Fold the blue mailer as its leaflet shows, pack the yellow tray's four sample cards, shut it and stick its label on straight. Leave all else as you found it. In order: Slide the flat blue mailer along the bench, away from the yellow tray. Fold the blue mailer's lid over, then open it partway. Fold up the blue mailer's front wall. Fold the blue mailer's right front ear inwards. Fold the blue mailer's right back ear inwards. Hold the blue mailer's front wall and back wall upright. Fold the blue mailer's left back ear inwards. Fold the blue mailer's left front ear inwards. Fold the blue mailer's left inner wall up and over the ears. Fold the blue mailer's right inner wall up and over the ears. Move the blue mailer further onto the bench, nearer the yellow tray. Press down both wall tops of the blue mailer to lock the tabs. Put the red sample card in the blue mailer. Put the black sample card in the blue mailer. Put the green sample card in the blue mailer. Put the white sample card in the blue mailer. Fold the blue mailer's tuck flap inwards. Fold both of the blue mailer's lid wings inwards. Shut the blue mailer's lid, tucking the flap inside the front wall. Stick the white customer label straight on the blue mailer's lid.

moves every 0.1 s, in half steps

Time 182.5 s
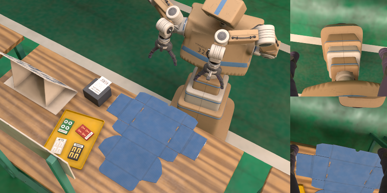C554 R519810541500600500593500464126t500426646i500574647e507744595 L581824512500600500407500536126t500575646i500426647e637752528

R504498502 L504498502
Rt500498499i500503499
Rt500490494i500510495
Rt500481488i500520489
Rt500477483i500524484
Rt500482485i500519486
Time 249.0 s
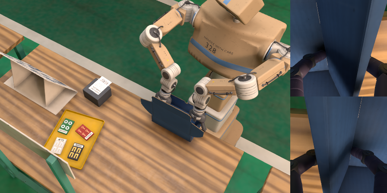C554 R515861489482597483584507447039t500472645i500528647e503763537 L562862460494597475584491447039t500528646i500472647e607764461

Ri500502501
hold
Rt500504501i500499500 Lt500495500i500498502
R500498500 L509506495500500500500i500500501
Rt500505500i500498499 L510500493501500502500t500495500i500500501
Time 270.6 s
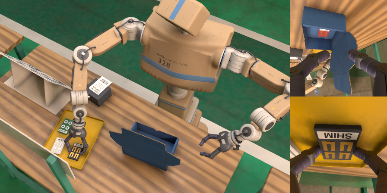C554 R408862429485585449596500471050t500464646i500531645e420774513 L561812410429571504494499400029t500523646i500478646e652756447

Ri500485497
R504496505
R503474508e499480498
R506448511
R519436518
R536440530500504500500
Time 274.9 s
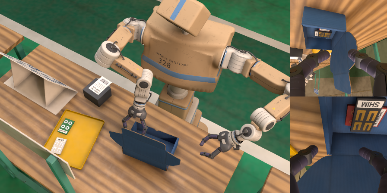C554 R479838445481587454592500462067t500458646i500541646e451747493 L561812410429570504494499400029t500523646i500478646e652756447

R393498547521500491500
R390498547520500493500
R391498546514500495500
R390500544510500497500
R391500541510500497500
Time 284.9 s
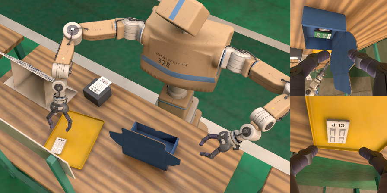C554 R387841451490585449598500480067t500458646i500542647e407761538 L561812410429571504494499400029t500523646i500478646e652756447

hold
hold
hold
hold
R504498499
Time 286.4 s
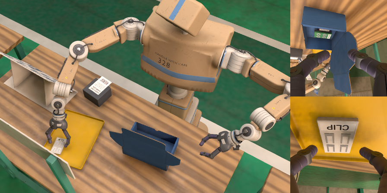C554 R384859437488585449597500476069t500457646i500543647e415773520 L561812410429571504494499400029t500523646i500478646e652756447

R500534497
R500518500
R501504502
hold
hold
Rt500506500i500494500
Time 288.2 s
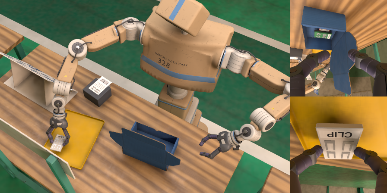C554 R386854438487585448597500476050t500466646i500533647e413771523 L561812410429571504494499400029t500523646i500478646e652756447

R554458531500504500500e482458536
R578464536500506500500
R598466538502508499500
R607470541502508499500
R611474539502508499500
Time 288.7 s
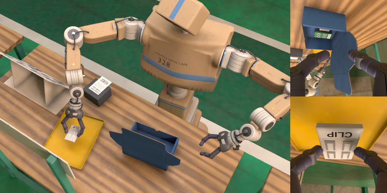C554 R407845448484585449595500470050t500466646i500533647e409762533 L561812410429571504494499400029t500523646i500478646e652756447

R610478534502508499500e509482483
R616480529500506500500e519478460
R615482525500506500500e530474441
R619484520502506499500e544472423
R618488512502506499500e562474407
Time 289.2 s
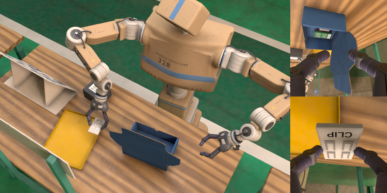C554 R437840455481584450593500464050t500466646i500533647e415755522 L561812410429571504494499400029t500523646i500478646e652756447

R614490501502506499500e578474402
R611492487
R609496474
R606498464e607488423
R599498459e609480439
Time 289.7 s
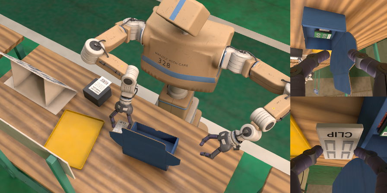C554 R467839450479585451592500461050t500466646i500533647e440750498 L561812410429571504494499400029t500523646i500478646e652756447

R600498456
R595502457i500482496
R585510463
R565526473
R548542481
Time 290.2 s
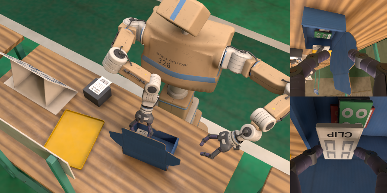C554 R491842439479585452592500461050t500466646i500533647e464753487 L561813410429571504494499400029t500523646i500478646e652756447

R527546489
R512544496
R503544500
R502542503
R501524504
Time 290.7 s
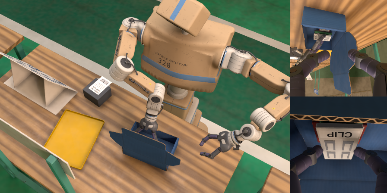C554 R495855437479585452592500461050t500466646i500533647e469764485 L561813410429571504494499400029t500523646i500478646e652756447

hold
R498502504
hold
R500498503
hold
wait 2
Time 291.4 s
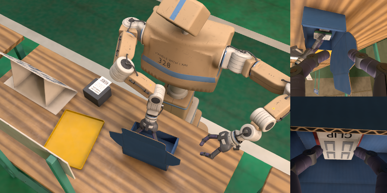C554 R495856436479585451592500461050t500466646i500533646e469764485 L561813410429571504494499400029t500523646i500478646e652756447

Rt500510498i500485497 L477456490499510498500
Rt500504499i500494499 L455414474496520495500
R497498502t500499500i500501500 L438402469492526493500
Rt500498500i500503500 L432408474492526493500
Rt500496500i500505500 L426416479494524495500
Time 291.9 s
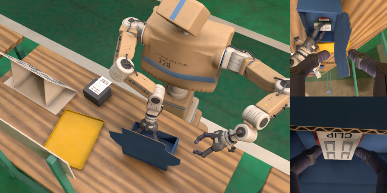C554 R495856436480585451592500462054t500464646i500535647e469764485 L550794404434574513476496403029t500523646i500478646e634743440

R498498504t500486500i500514500 L422428484495522496500
R499504506508500497500t500476500i500525500 L421444493495518496500
R500512507515502493500 L422460500495514496500
R500516507523502490500 L423474511496510498500
R503518508524500489500 L425492520
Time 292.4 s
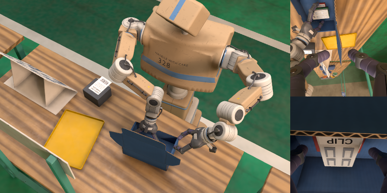C554 R495859437483590460592500461103t500440646i500559647e468766485 L529781402439577521461494408029t500523646i500478646e605733439

R503516508518500491500 L421518528498502501500
R501512504509500495500 L422542533498500501500
R500508503 L434546528
R500508503 L453540521
R500506503 L468536517
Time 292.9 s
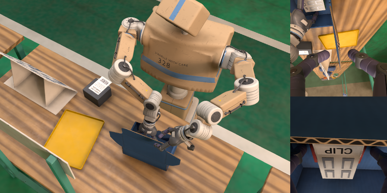C554 R496863438487594468592500461105t500439646i500560646e468768485 L510791408439577521460493409029t500523646i500478646e595739437

R498506504 L479530511
L489516506
R498506504
L500498503
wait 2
Rt500499500i500500501
hold
L501496504
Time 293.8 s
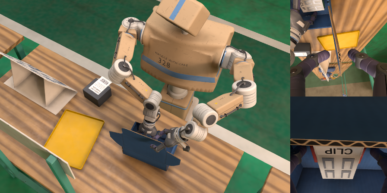C554 R496863438487594468592499461105t500439646i500560647e468768485 L508795409439576521460493409029t500523646i500478646e594742436

hold
L501498504
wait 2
L500498503506500498500t500495500i500504500
L500498503511500494500
Ri500501500 L500496503509500495500t500495500i500504500
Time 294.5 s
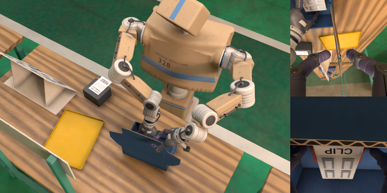C554 R496863438487594468592499461105t500439646i500560647e467768485 L508795409440577524460497408023t500520646i500480646e591742436

L500496503506500498500t500495500i500504500
Lt500495500i500504500
Lt500495500i500504500
Lt500495500i500504500
Lt500495500i500504500
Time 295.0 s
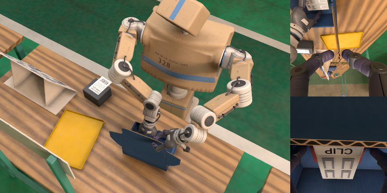C554 R496863438487594468592500461105t500439646i500560647e468768485 L508795409441576526460500408010t500512646i500486646e589742437

Rt500501500 Lt500495500i500504500
Lt500495500i500504500
Lt500495500i500505500
Lt500497500i500505500
L501498504497500500500t500495498i500507497
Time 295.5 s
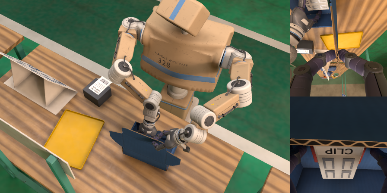C554 R496863438487594468592500461105t500439646i500561646e467768485 L508795409441576526460500408000t500506647i500490647e589742437

L500500507492500503500t500486492i500521489
L503504518473500511500t500477485i500533478
Rt500500501 L510504525452500519500t500476484i500535476e607528475
L514506532435500527500i500534478e619552477
L516510533426500532500i500533479e609562487
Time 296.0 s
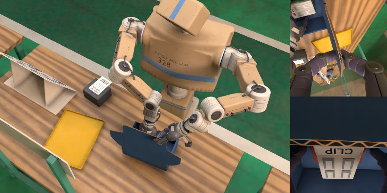C554 R496863438487594468592500461105t500439646i500561647e468768485 L509795412431572502462466414000t500506645i500492645e609747433

L518516539423500534500
L519526544423500534500i500532479
L515534542430500531500
L511538534441500525500
Ri500500501 L508540527449502522500
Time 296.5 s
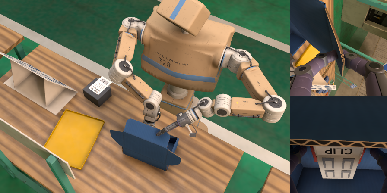C554 R496863438486594468592500461105t500439646i500561647e468768485 L513799421414537465481413455000t500506646i500493645e628766433

L504542522449500522500
L503544513450498521500
R498508504t500500499 L502546509450498521500e495630539
Ri500501500 L500550500446498524500e486614544
Rt500501500 L497560492434498528500e468610547
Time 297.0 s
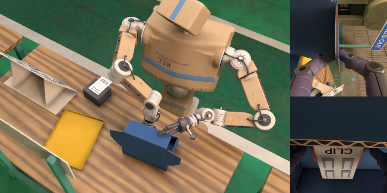C554 R496863438487594468592499461105t500439646i500560647e467768485 L514809424410500456500400499000t500506645i500493645e630800441

L495564484428496531500e448594540
L491558479432496530500e431578535
L491546479443498524500
L496530488467500513500
L499518498487500503500
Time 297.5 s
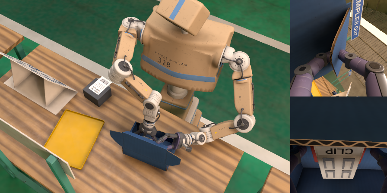C554 R496863438487594468592500461105t500439646i500561647e468768485 L512819419416458467523416550000t500506645i500492646e616818450

hold
hold
L502506503505500496500t500477486i500531480
L506500511512500493500t500488494i500516492
L507492520520500490500t500501500i500500499
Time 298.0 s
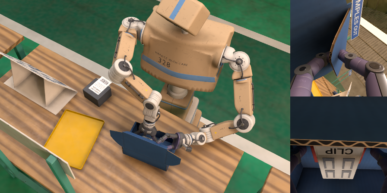C554 R496863438487594468592500461105t500439646i500561647e468768485 L512819420415459466521415548000t500506645i500492646e617818449

L510484523527500486500t500503500i500498500
Ri500499500 L509478521533500484500t500504500i500496500
R499504506 L505470516535500483500t500511499i500488500
R499496506 L503466510538500484500t500514499i500488500
R500480507 L502462509544502481500t500514499
